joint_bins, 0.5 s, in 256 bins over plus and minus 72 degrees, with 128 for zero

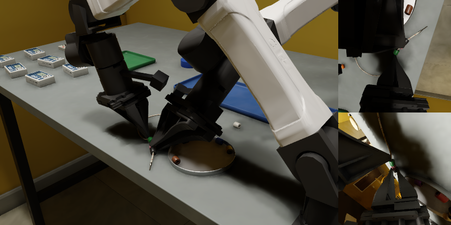R joints 65 61 54 18 83 -85, 370 305 16, 20 72 -67, -37 -57 -73, 11. L joints -1 41 75 77 83 -14, 406 296 20, -21 -13 -97, 19 97 -17, 0. Camera -32 698 358, 61 -65 -45, -75 -66 -5

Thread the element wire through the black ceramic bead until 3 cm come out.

128 128 128 128 128 128 31 128 128 128 128 128 128 0
